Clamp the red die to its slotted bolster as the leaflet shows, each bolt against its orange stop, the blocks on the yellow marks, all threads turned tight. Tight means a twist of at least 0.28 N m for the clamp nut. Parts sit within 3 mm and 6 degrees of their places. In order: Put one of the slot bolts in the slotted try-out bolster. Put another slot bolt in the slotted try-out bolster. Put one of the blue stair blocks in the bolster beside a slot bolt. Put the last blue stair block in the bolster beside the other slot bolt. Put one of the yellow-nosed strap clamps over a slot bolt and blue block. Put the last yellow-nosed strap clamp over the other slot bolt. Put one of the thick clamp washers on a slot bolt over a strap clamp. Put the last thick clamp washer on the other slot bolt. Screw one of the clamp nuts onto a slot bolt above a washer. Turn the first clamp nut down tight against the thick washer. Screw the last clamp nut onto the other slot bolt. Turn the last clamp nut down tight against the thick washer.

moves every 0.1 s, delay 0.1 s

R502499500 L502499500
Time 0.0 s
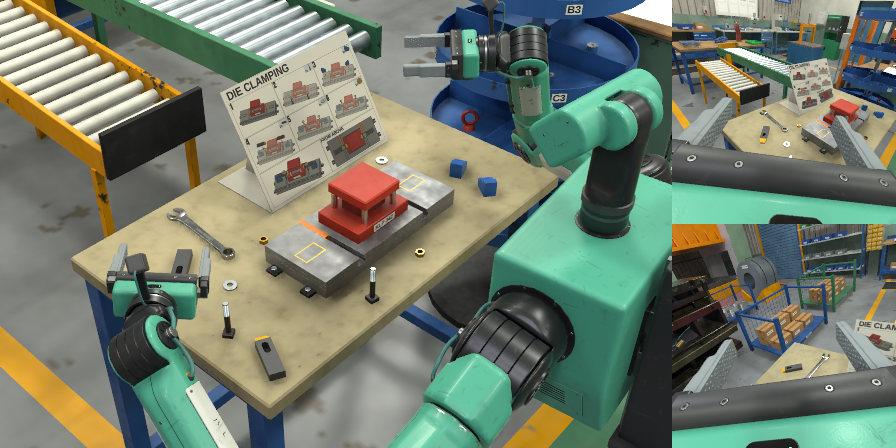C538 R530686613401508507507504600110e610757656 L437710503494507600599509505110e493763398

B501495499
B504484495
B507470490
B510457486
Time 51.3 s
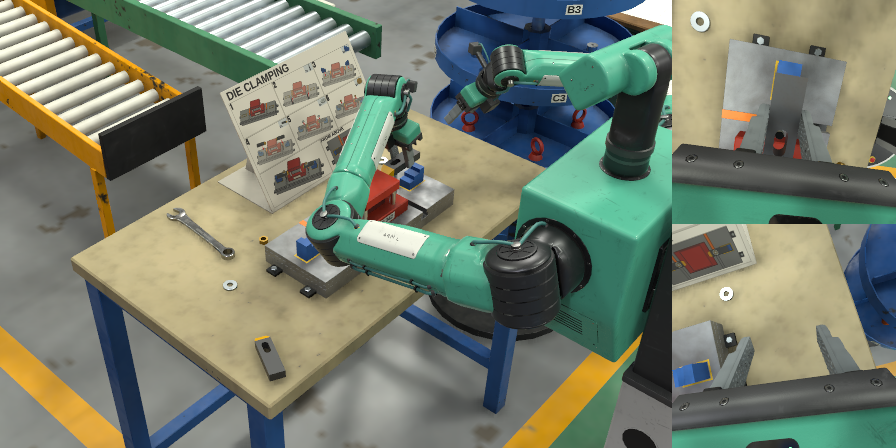C538 R572775709463582542575500566070e685740691 L537781668521595523575499433031e502753568

hold
hold
hold
L499497498
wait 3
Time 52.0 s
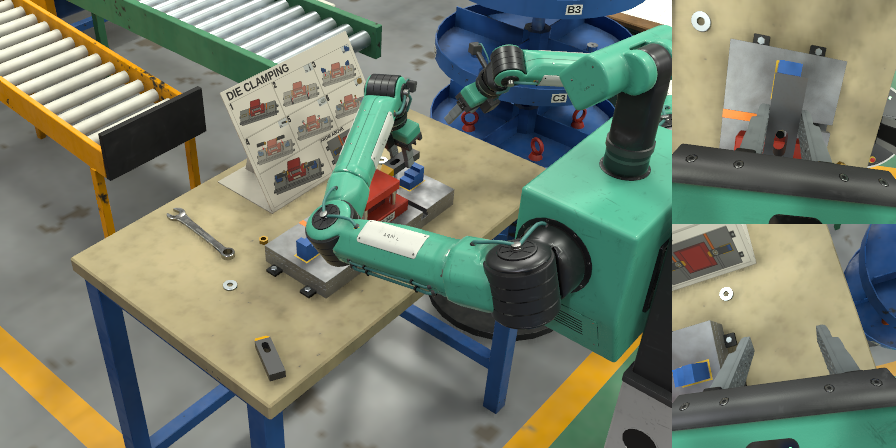C538 R572775709463582542575500566070e685740691 L536780667521595523575499433031e502753568

L500499498
L501501498
L501502498
L501503498
L500503498
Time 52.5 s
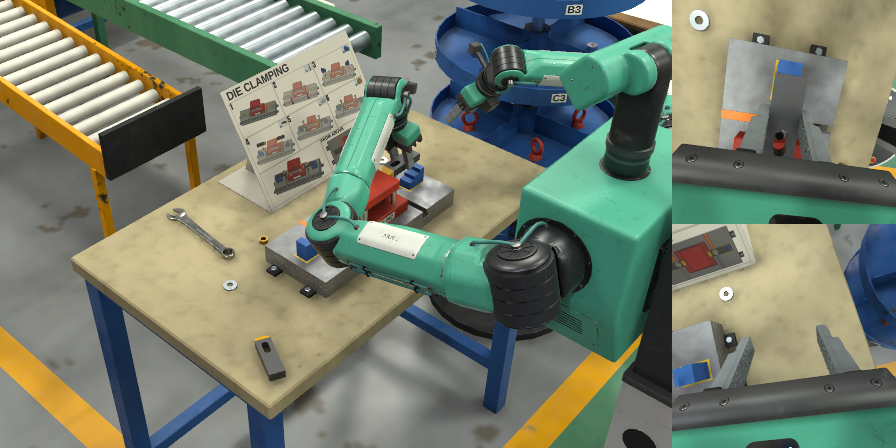C538 R572775709463582542575500566070e685740691 L537783667521595523575499433031e502754568

L500503498e503506501
L500502498
hold
hold
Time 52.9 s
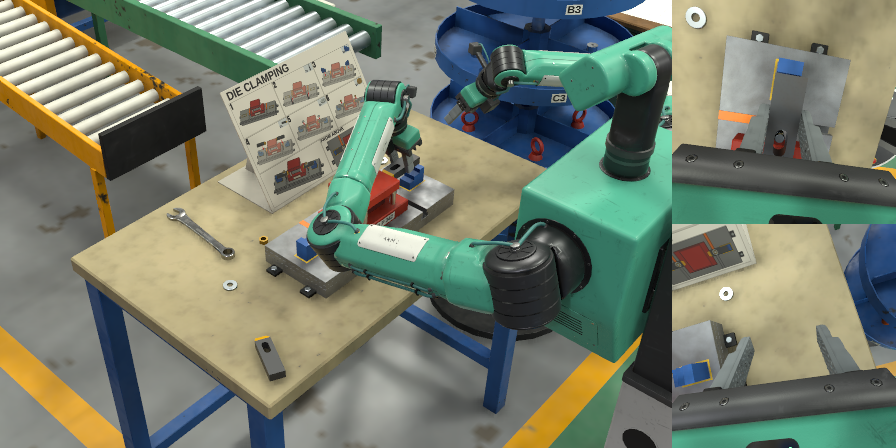C538 R572775709463582542575500566070e685740692 L537784667521595522575499433031e502756568

L500498498
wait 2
L500500498
L500503498
L500507499
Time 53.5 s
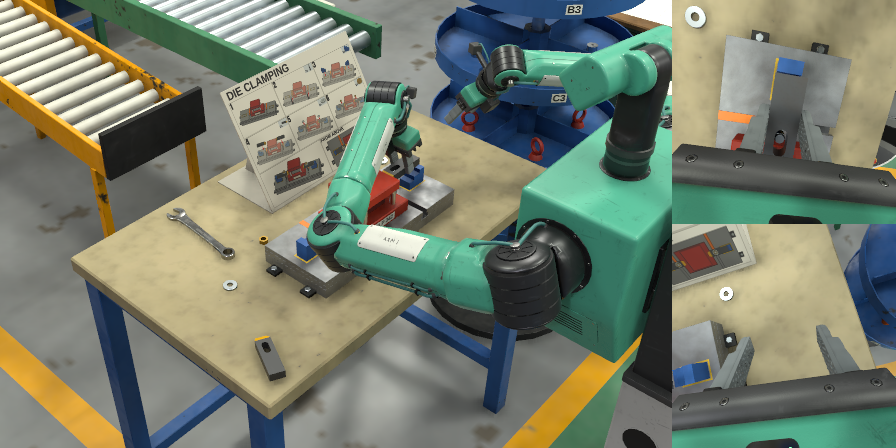C538 R572775709463582542575500566070e685740691 L536786667521595523575499433031e502757568

L500510499
L500511498
L500509498
L500505498
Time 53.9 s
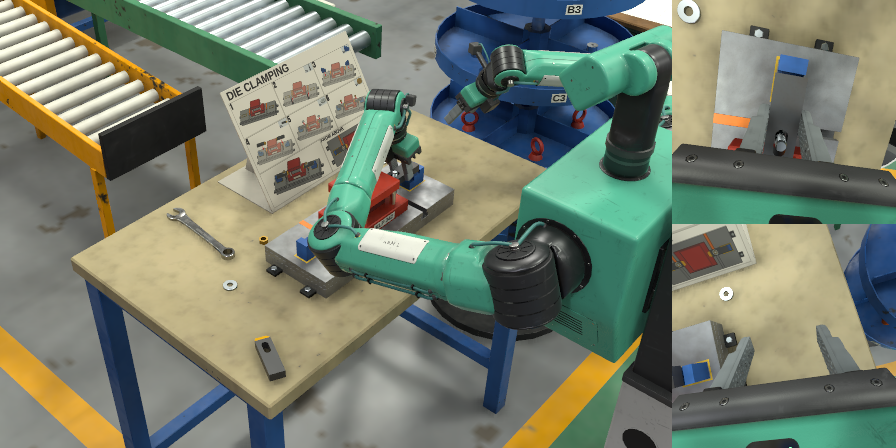C538 R572775709463582542575500566070e685740691 L536791667521595522575499433031e503759567

L500501498
hold
hold
L500499498501500500516
hold
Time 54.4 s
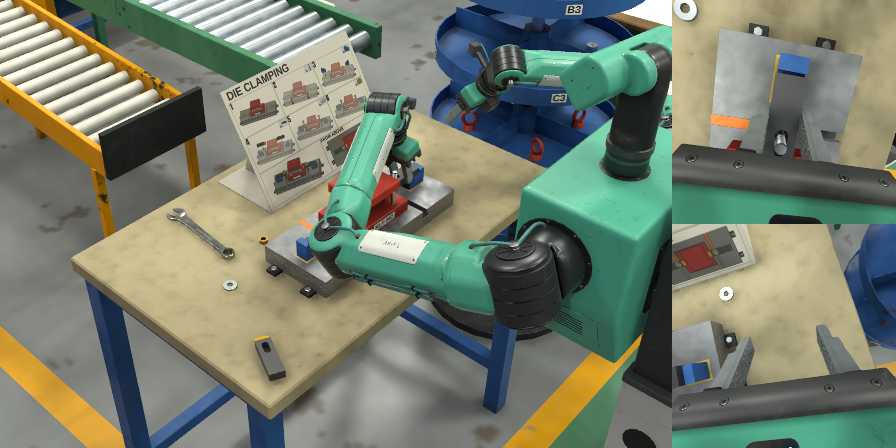C538 R572775709463582542575500566070e685740691 L536791667521595522575499433032e503760567

hold
hold
L500498499
L500494499
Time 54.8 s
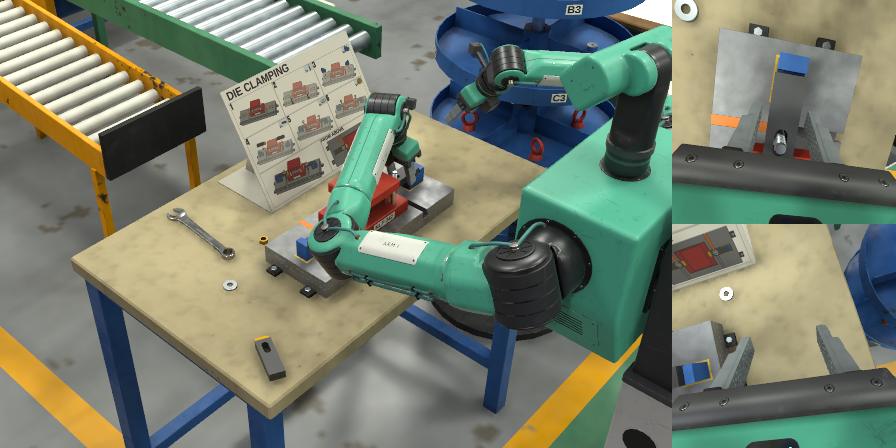C538 R572775709463582542575500566070e685740692 L536791667521595523575500433047e502760566

L500485497
L498474493499498500500
L493467484499495500508
L486465473499492500500
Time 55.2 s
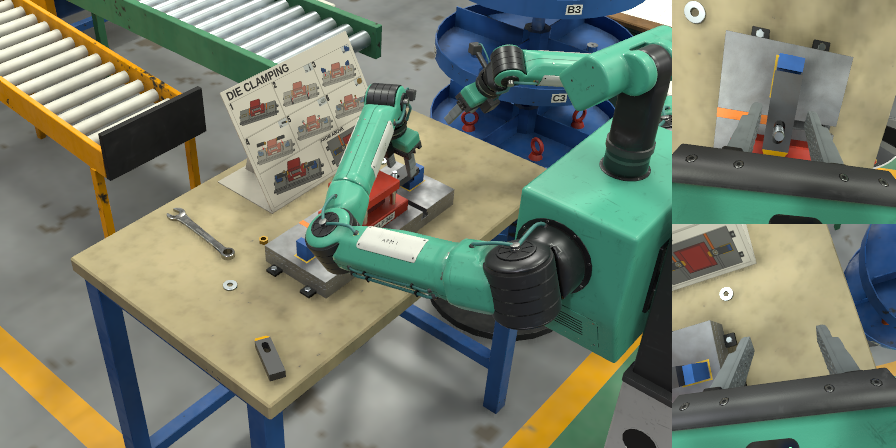C538 R572775709463582542575500566070e685740692 L534780663519595523578499437055e500755565

L479470462499490500500
L474478453498488501500e476501466
L472488448498487501500
L471496446499487500500
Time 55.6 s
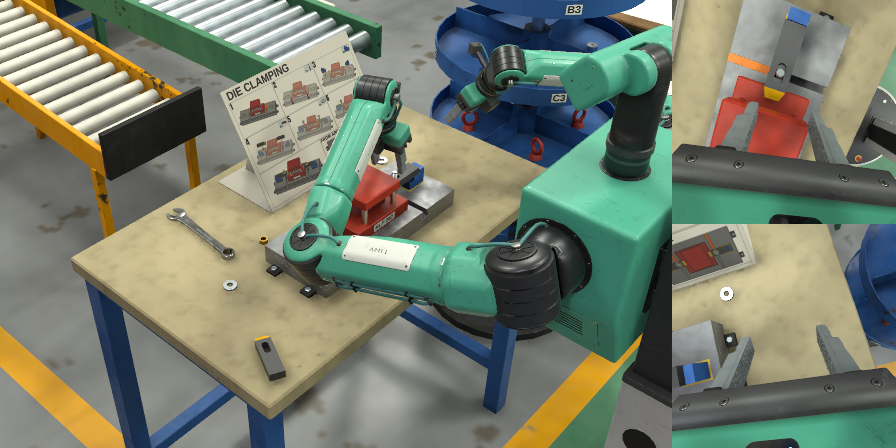C538 R572775709463582542575500566070e685740691 L525772646515596525587500451055e489754551

L471501444499487500500
L470503444498487500500
L470507444498487500500
L471509445499487500500
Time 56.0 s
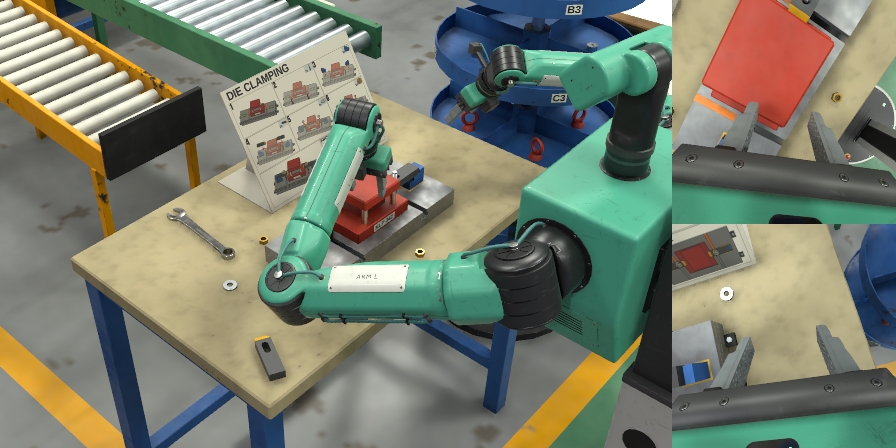C538 R572775709463582542575500566070e685740691 L511774619509596526596499471055e481758527

L471511445499487500500
L470512445499487501500
L470513446499486501500
L472513447500486500500
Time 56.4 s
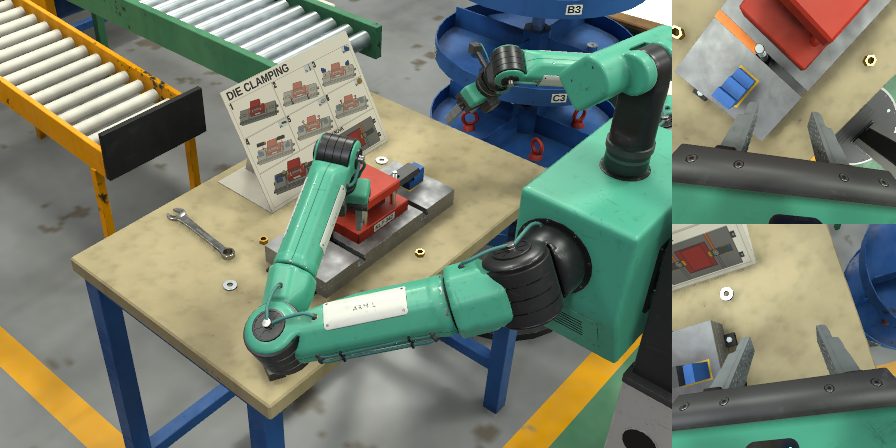C538 R572775709463582542575500566070e685740691 L498779595502596527600500491055e478759499

L472514447500487500500
L472515447500487500500
L472517448501487500500
L472517449501487500500
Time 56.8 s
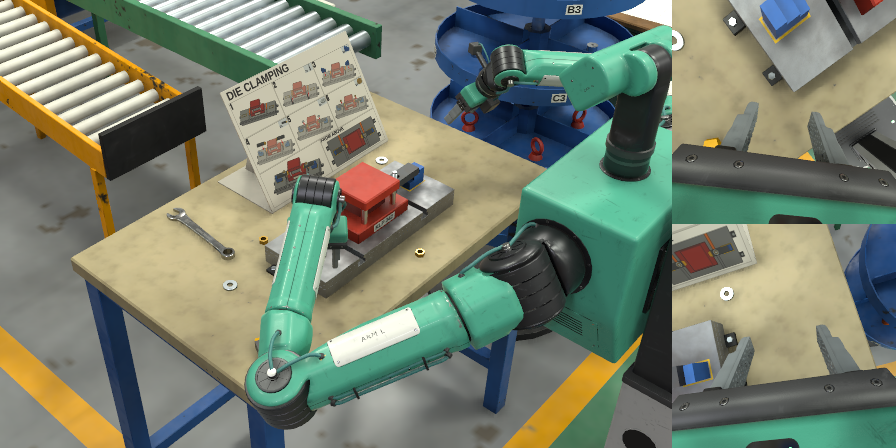C538 R572775709463582542575500566070e685740691 L487785575497596528600500509055e483756470

L472518448501487500500
L472519449501487500500
L473520452501488500500
L474522455501489500500
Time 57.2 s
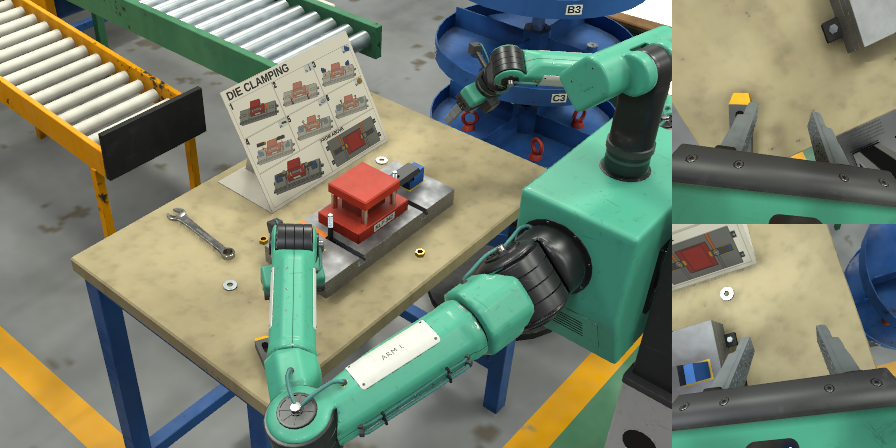C538 R572775709463582542575500566070e685740691 L475794553492596528596500528055e493744445

L480520464501491501500
L487514476501495501500
L493508487501498500500
L497503494500499500500
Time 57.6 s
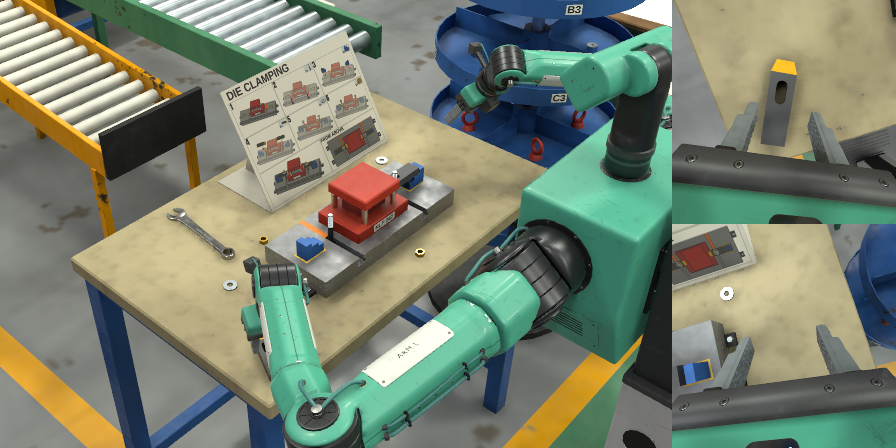C538 R572775709463582543575500566070e685740691 L469801541489595529593500536055e499735436

hold
hold
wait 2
L501499500
L502500501
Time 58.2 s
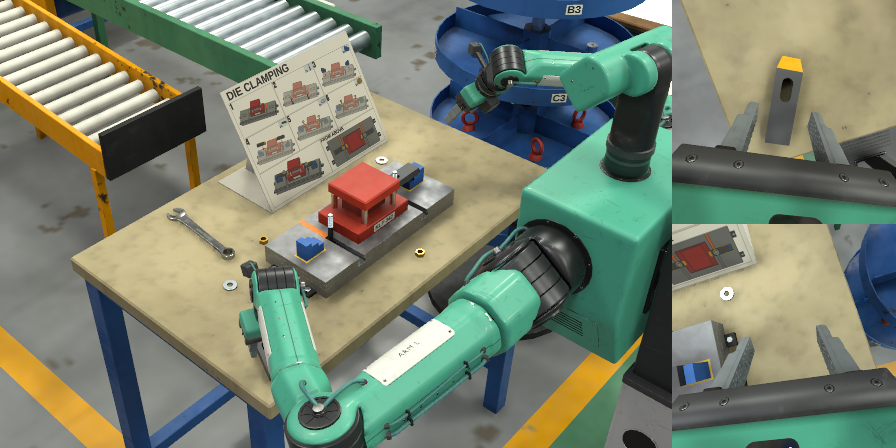C538 R572775709463582543575500566070e685740692 L469801541489595529593500537055e499735436

hold
hold
hold
L500505501
L499511502
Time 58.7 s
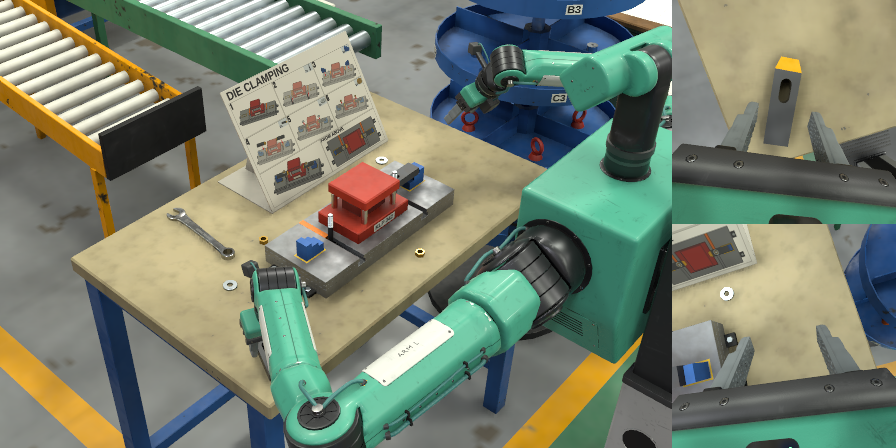C538 R572775709463582543575500566070e685740691 L469802541489595529593500537055e499736437

L499516502
L499517502500500501500
L500513502
L501506500
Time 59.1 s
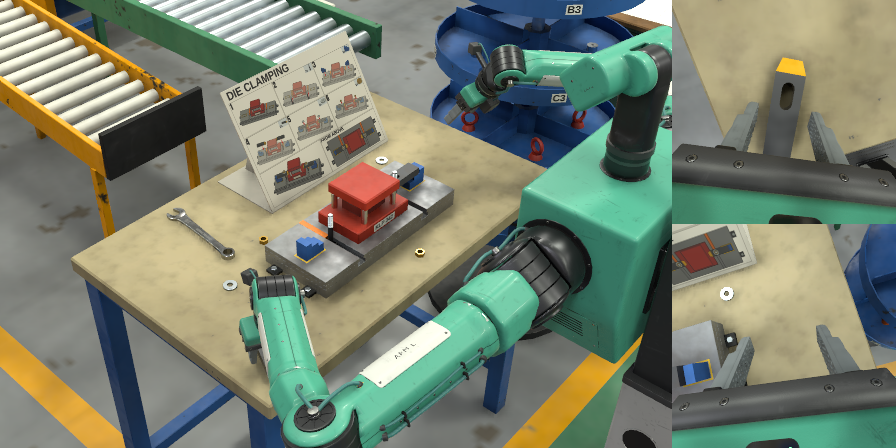C538 R572775709463582543575500566070e685740691 L468809543488595528593500537055e498740438

L500502500
hold
L501499499
L501498499501500500460
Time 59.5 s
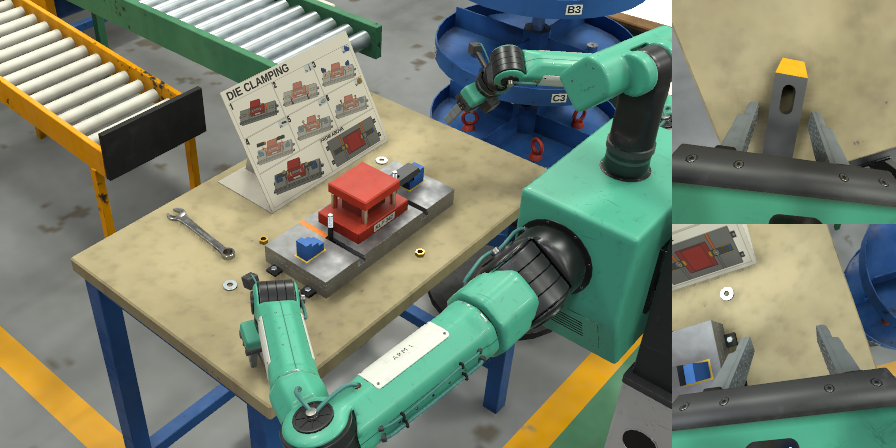C538 R572775709463582543575500566070e685740692 L468810543488595528593501537055e498740438

L501499500501500500460
L501499500500500500460
hold
hold
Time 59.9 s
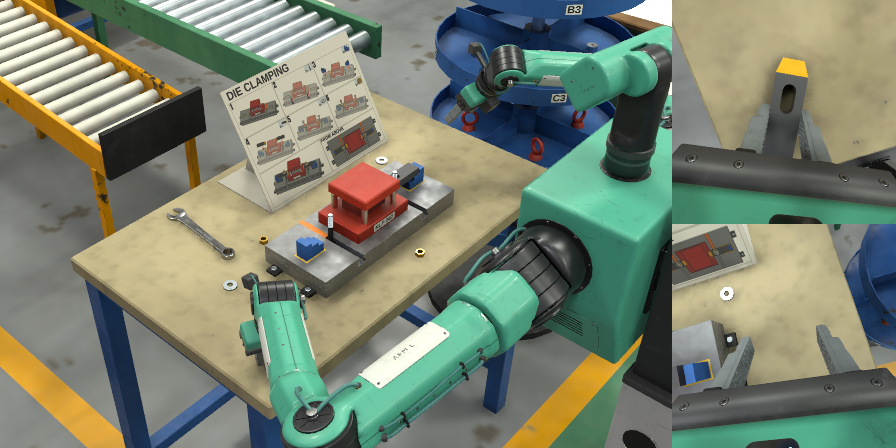C538 R572775709463582543575500566070e685740691 L468810543488595529593500537031e498740438

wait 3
L501496500
L501490501500501500500
L504478508500505500500
L507468516500510501500
L512462528500515500500
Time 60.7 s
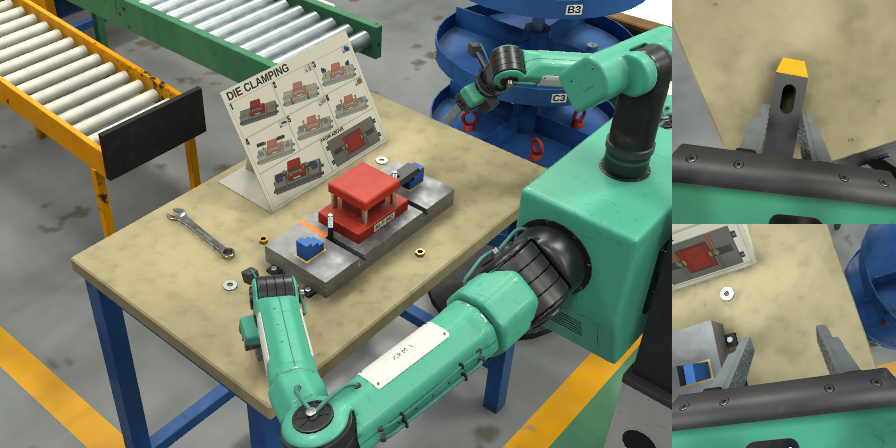C538 R572775709463582543575500566070e685740691 L469802546490595530596500530032e497741440

L515461539500519500500
L517466547500522500500
L518472550500523500500
L520477552500523500500
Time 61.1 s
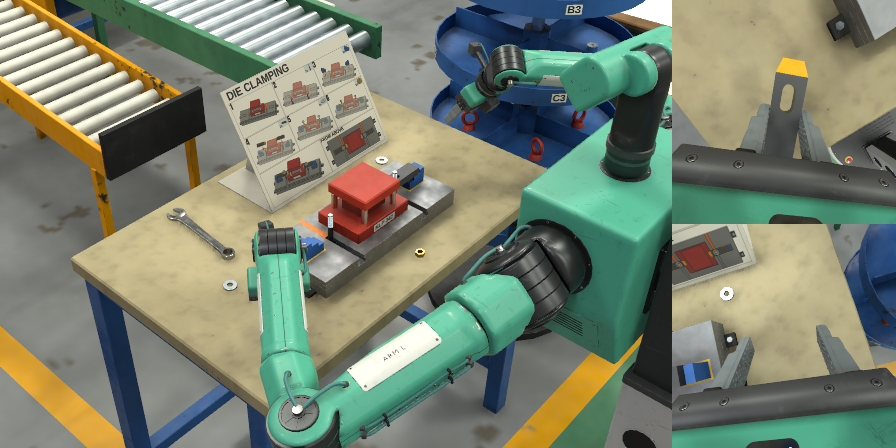C538 R572775709463582543575500566070e685740692 L475789563499595531600500503032e487752458

L520480553500522500500
L520482554500522500500
L520484554500522500500
L521487554501522500500
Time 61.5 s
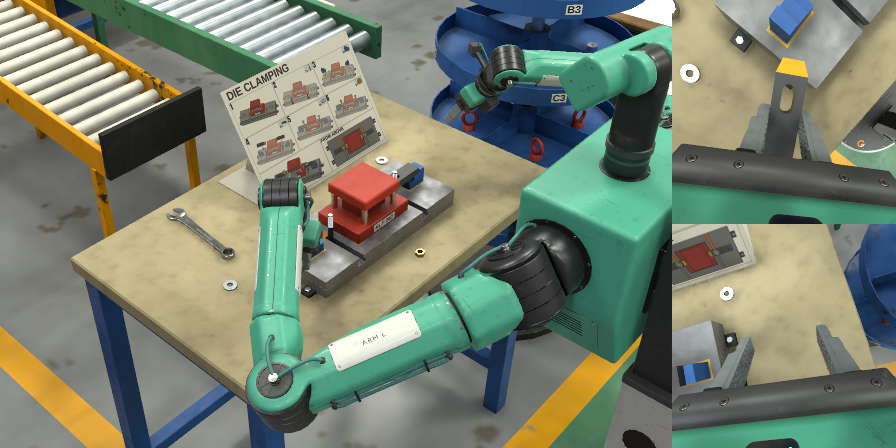C538 R572775709463582543575500566070e685740691 L482782587510595528595499469032e480759487

L520490554501522499500
L519494551500520500500
L517498546500517500500
L512501532501511500500
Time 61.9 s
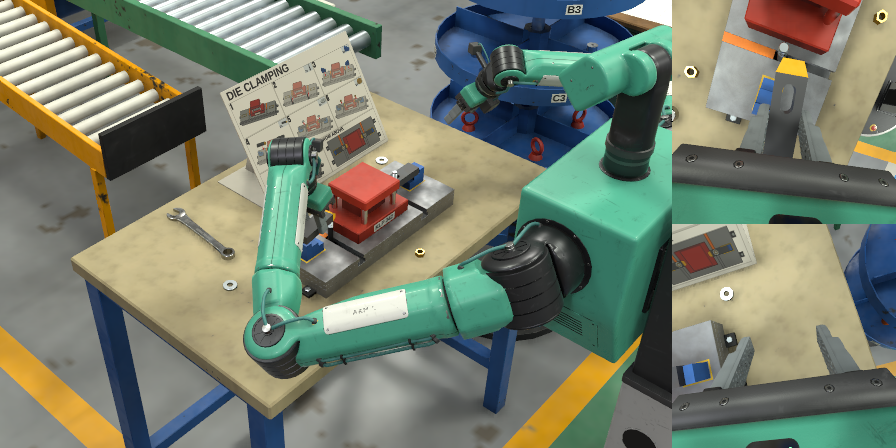C538 R572775709463582542575500566070e685740691 L490779611519595523580498440032e479759514

L507502519501506500500
L503501507
L501499500
hold
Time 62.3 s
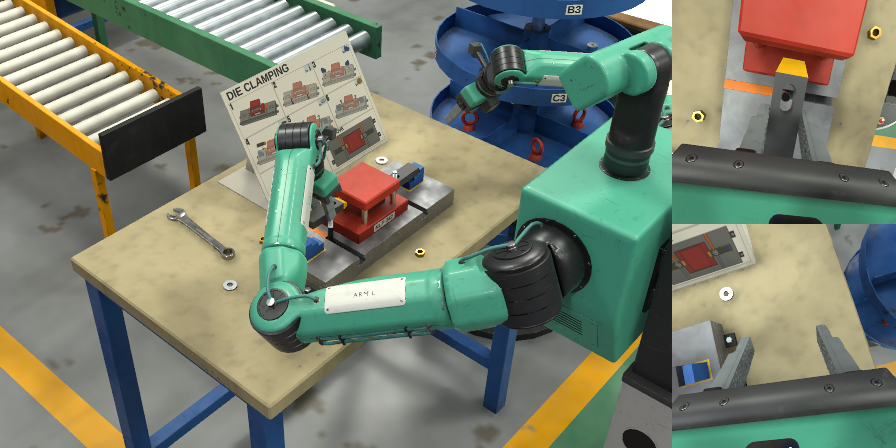C538 R572775709463582542575500566070e685740691 L493780619521595521575498434032e480759519

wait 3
L500498498
hold
L500498498
L500497498500501500500
hold
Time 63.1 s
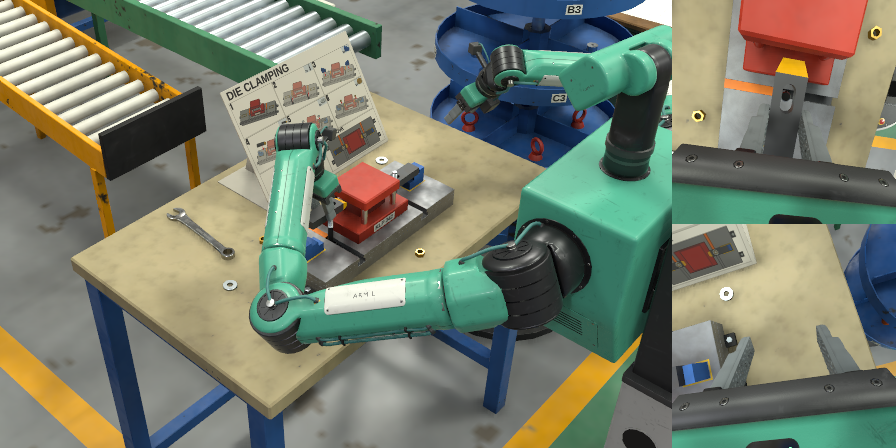C538 R572775709463582542575500566070e685740691 L493780618521595521575498433032e480759519

hold
L500500499
L500501499501500500500
L500502498
